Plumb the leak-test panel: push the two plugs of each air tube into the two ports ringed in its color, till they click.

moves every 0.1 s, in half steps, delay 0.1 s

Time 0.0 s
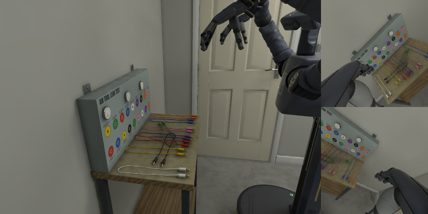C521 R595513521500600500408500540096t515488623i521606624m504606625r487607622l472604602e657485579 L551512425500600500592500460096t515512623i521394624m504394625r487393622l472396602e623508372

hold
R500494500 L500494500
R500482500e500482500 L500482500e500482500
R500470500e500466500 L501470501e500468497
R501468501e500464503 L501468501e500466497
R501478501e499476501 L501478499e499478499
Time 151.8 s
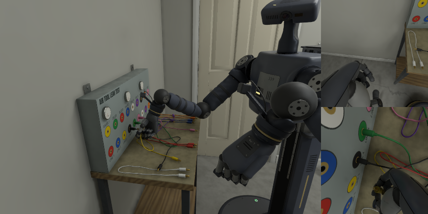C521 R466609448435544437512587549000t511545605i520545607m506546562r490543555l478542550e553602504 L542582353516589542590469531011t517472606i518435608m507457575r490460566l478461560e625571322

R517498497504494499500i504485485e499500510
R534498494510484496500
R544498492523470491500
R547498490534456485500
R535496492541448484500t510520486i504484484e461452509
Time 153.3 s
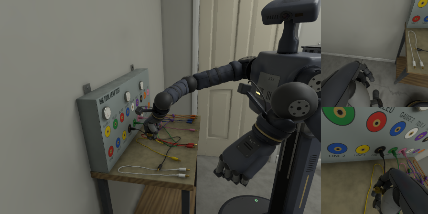C521 R484617447502600492443508582000t511545605i521543605m506547561r490543555l478542550e534564502 L542582353516589542590469532011t517472606i518435608m507457575r490460566l478461560e625571322

R503544500510490501500e506518489
R501526501504496501500
R501518501
hold
hold
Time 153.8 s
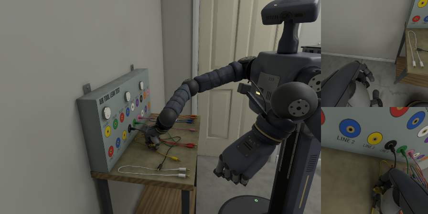C521 R484627448500600500437501578000t511545605i521543605m507546562r490543555l478542550e535568500 L542582353516589542590469532011t517472606i518435608m507457575r490460566l478461560e625571322

hold
Rt505510494i501493494m500499501
R500500500t500500499i500499500m500500501
Rt500499500i500501500
Rt501498499i500502500
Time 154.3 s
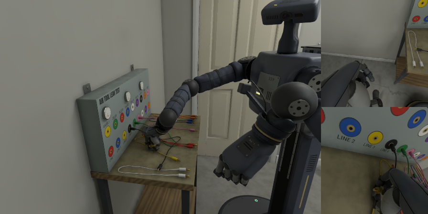C521 R484627447500600499437501578000t510543605i520544607m507547562r490543555l478542550e535568500 L542582353516589542590469532011t517472606i518435608m507457575r490460566l478461560e625571322

Rt502497500i500503500
Rt503493501i499509501m500499503r500499502l500499501
Rt504485502i498519501m500499504r500498506l501498505
Rt504484501i497527500m500498507r500498504l500498504
Rt504487501i497525497m499498511r500497504l501498506
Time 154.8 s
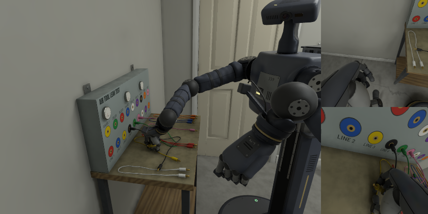C521 R484627447500600499437501578010t513529606i519564609m507546566r490541560l478540554e535568500 L542582353516589542590469532011t517472606i518435608m507457575r490460566l478461560e625571322

Ri497517495m499498511r500499505
Rt502497500i497508496l501500504
Ri499497501m500500502l500500502
Ri501492503m500500499r500500502l500500502
Rm500500498
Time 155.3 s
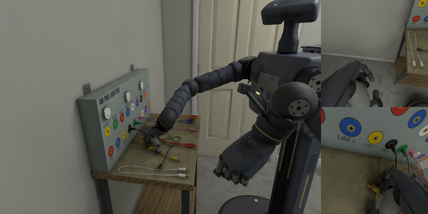C521 R484627447500600499437501578023t517522606i516576607m506544576r490540565l479539559e535568500 L542582353516589542590469532011t517472606i518435608m507457575r490460566l478461560e625571322

Ri500495501
Ri500498500
hold
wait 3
R503488503
R507476507
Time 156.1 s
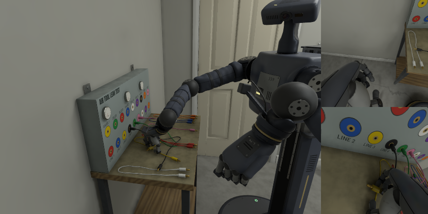C521 R484627447500600499437501578020t517522606i517571608m506544574r490540566l479539560e534567500 L542582353516589542590469532011t517472606i518435608m507457575r490460566l478461560e625571322

R511464511
R513458513
R513460510
R510470507
R506484503
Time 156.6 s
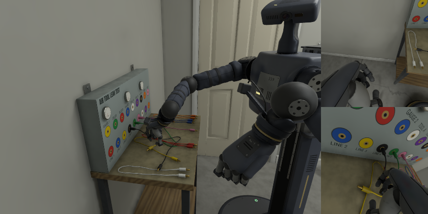C521 R487617450500600499437501578020t517522606i517571608m506544574r490540566l479539560e533564505 L542582353516589542590469532011t517472606i518435608m507457575r490460566l478461560e625571322

hold
hold
hold
R501500501
R501498501501498501500t501503500i501496500
R500494503496496507500t501504500i501495500
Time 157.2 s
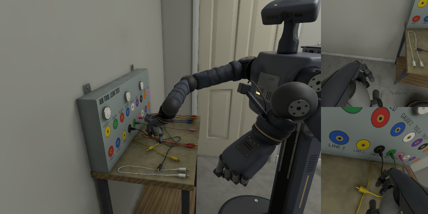C521 R487616450500600500437501578020t517523606i517571608m506544574r490540566l479539560e533563506 L542582353516589542590469532011t517472606i518435608m507457575r490460566l478461560e625571322

R497488506489494514500i501495500
R497476511478488526500t500503500i500497500e499496569
R499470516468484536500t500502500e504496593
R499482518461480540500t500498500
R499504516461480537500t500503499i501494498m500500499r500500499l500500499
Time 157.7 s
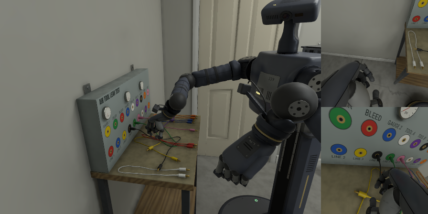C521 R486610452479596480429499571012t517528606i518566608m506543574r490540566l479539560e534564525 L542582353516589542590469531011t517472606i518435608m507457575r490460566l478461560e625570322

R500526508473486524500t500501500i500499500m501500500r500500501l501500500
R500538503487494510500t500505499i500495498m500500499r500500499l500500499
R499528499t500500501i499503501m500500501r500500501l501500500
hold
hold
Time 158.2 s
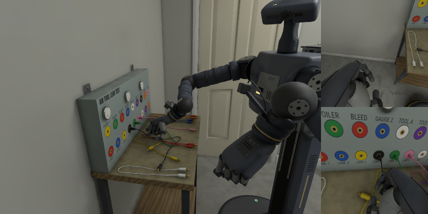C521 R485616453468587462423500564009t517530606i518563607m506543574r490540566l479539559e537570533 L542582353516589542590469531011t517472606i518435608m507457575r490460566l478461560e625570322

R501500501t500499500
hold
hold
hold
R500500500
hold
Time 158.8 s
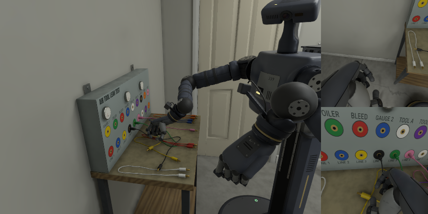C521 R485616453468587462424500564011t517528606i517566608m506543575r490540566l479539559e537570533 L542582353516589542590469532011t517472606i518435608m507457575r490460566l478461560e625570322

hold
R494510494506500497500
R489522489510500493500
R487532485510500490500e491500463
R489536486510500490500
R491530492508500494500
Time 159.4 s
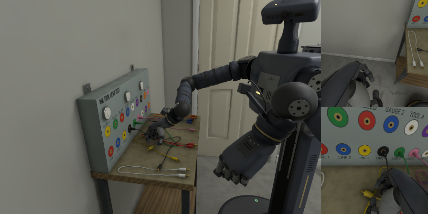C521 R483623450473591469424500564011t517528606i517566608m506543575r490540566l479539559e536570526 L542582353516589542590469532011t517472606i518435608m507457575r490460566l478461560e625570322

R496524496504500496500
R499518499501500499500
R500512500
R500508500l499500500
hold
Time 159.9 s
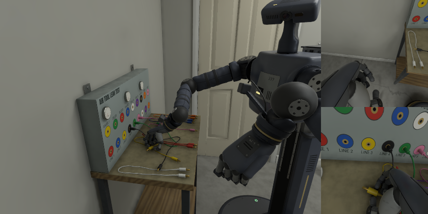C521 R482627450475592470424500564011t517528606i517566608m506543575r490540566l479539559e536572524 L542582353516589542590469532011t517472606i518435608m507457575r490460566l478461560e625570322

hold
hold
R501498501
R501496501l501500501
R500494500
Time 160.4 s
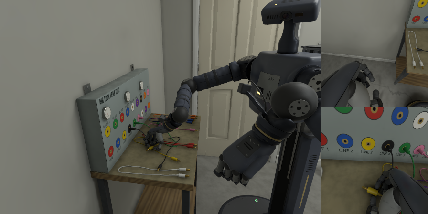C521 R483627450475592471424500565011t517528606i517566608m506543575r490540566l478539560e536572524 L542582353516589542590469532011t517472606i518435608m507457575r490460566l478461560e625570322

R500494500l501500500
hold
hold
hold
Rt500505500i501495500
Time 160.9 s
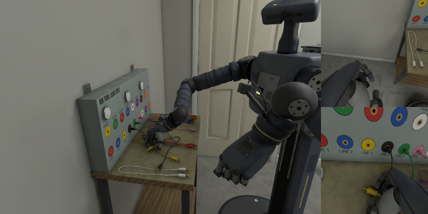C521 R483626450475592471424500565011t517528606i517566608m506543575r490540566l479539560e536572524 L542582353516589542590469532011t517472606i518435608m507457575r490460566l478461560e625570322

hold
Ri501495500
Ri500495500
Rt500501500i500495500
Rt500501500i500495500
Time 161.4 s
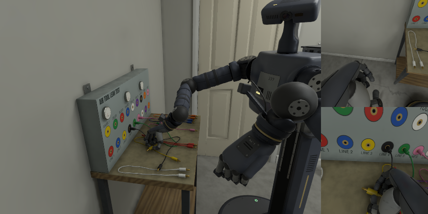C521 R483626450475592470424500565003t517533607i518559608m506543575r490540566l479539560e536572524 L542582353516589542590469532011t517472606i518435608m507457575r490460566l478461560e625570322

Rt501503498i501495497m500500499r500500499
Rt502514492i503486491m500500497r500500497l500500498
Rt503523485i505479484l500500497
Rt503526483i505477482m500500497r500500497
R500494500t503524485i505478484m500500497r500500497l501501497
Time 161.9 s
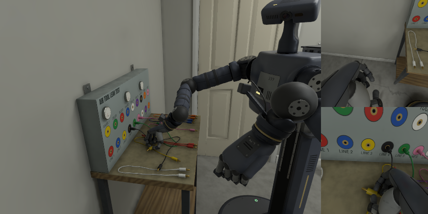C521 R483626450475592470424500565001t518534606i519557608m506543571r490540563l479539557e536572524 L542582353516589542590469532011t517472606i518435608m507457575r490460566l478461560e625570322

R500484500t502520488i504480487m500500497r500500497
R500474500t501516490i503484490m500500497r500500497l501501498
R500470500t501513492i503487492m500500497r500500497l500500498
R499476501m500500497l500500498e496484504
Rm500500497r500501497l500500498e496488501
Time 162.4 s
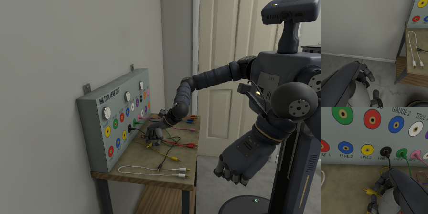C521 R482620450475592470424500565001t518534607i518557609m506543567r491540559l479540554e535569525 L542582353516589542590469532011t517472606i518435608m507457575r490460566l478461560e625571322

R500498500
Rm500501497l500501498
hold
R500490500499502501500r499501499
R500476500496504499500
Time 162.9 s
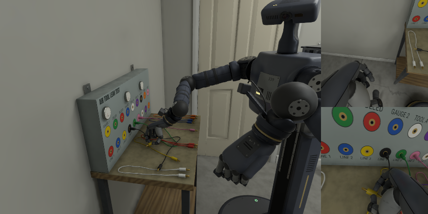C521 R482619450474592470424500565002t518534607i518557609m506544563r490541557l479541551e535568525 L542582353516589542590469532011t517472606i518435608m507457575r490460566l478461560e625571322

R499460499490514490500
R496448499479528482500m500501500r500502499l500501500
R491452494469540478500
R489474494463546478500e500506486
R489496494460548478500t501515492i503485491e503512491
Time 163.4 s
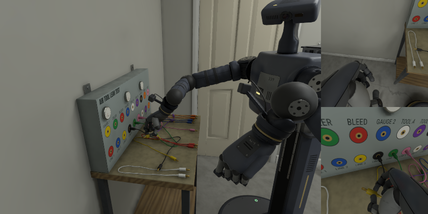C521 R481608448478587457447527580002t518534607i518557609m506545563r490543556l478542551e534567523 L542582353516589542590469532011t517472606i518435608m507457575r490460566l478461560e625571322

R487506496459550482500t502518490i504483489
R487506493456550488500t501514493i503487492
R487508493455550492500t501516491i503484490
R486508495455550495500t501514493i503487492
R483506495453548499500
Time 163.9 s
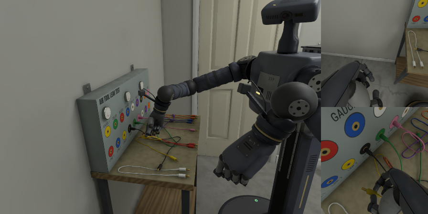C521 R477610446461568437491565576002t518534607i518557609m506545563r490543556l478542551e537576523 L542582353516589542590469532011t517472606i518435608m507457575r490460566l478461560e625571322

R472504498455546503500t501514492e531572488
R453504502459546505500e543594458
R446506509469538506500t501515492i503485491e540578447
R453504510482522504500t502518490i504483489e522538463
R469502509492510503500t502520487i504481486
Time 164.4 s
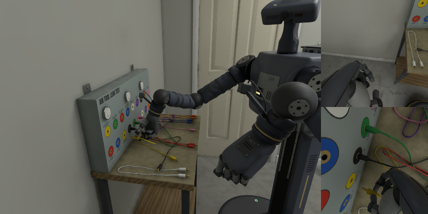C521 R464610446437545437511586550002t518534607i519556609m506545563r490543556l478542551e545593515 L542582352516589542590469532011t517472606i518435608m507457575r490460566l478461560e625571322

Rt502520488i504481487
Rt501515491i503485490m500500499r500501499l500500499
Rt501514492i502487491
hold
R499500504
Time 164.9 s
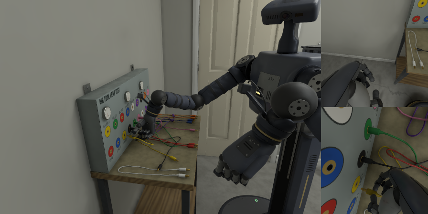C521 R463610447436544437512586549002t518534607i521556609m506545562r490544555l478542550e545593514 L542582353516589542590469532011t517472606i518435608m507457575r490460566l478461560e625571322

R496498510499496499500
R494498511
R492498509
R490500504
R490500502
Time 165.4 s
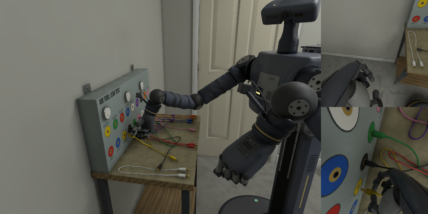C521 R461610449437544436511587549002t517534607i522556609m506545562r490544555l478542550e545592515 L542582353516589542590469532011t517472606i518435608m507457575r490460566l478461560e625571322

hold
hold
R499500501
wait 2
R497502494498510487500
R496504490495520476500
